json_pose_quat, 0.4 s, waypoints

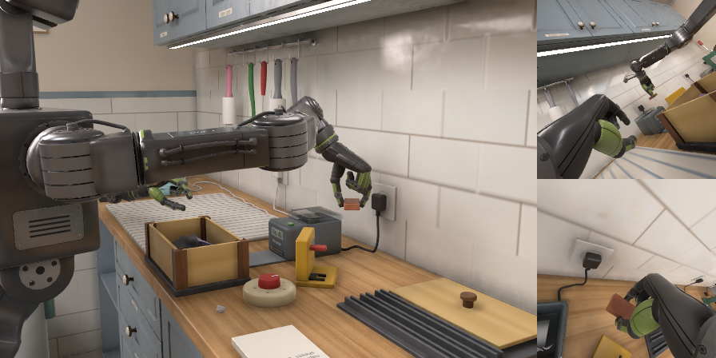R 650 -204 154, 0 -1 -100, 68 -73 0, 18, tips 15 24 124, 15 69 125, 6 45 63, -10 43 56, -22 42 50. L 455 209 115, 48 -69 -54, -30 45 -84, 11, tips 15 -28 124, 16 -65 125, 6 -43 74, -10 -40 66, -21 -39 59. Base. Camera -213 -994 406, 61 77 -17, 78 -62 -1
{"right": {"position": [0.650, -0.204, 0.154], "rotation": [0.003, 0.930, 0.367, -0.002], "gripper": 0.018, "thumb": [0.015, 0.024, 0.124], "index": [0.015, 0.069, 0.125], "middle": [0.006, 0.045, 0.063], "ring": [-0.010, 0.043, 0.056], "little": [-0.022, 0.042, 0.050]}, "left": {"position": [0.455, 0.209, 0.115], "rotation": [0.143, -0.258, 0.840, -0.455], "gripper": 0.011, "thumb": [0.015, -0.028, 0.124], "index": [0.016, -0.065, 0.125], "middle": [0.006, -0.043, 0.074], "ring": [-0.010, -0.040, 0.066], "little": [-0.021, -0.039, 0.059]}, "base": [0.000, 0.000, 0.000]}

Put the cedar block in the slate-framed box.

{"right": {"position": [0.526, -0.118, 0.163], "rotation": [0.001, 0.882, 0.471, -0.004], "gripper": 0.002, "thumb": [0.016, 0.041, 0.120], "index": [0.017, 0.052, 0.121]}, "left": {"position": [0.456, 0.210, 0.115], "index": [0.015, -0.065, 0.125], "middle": [0.006, -0.043, 0.073]}}
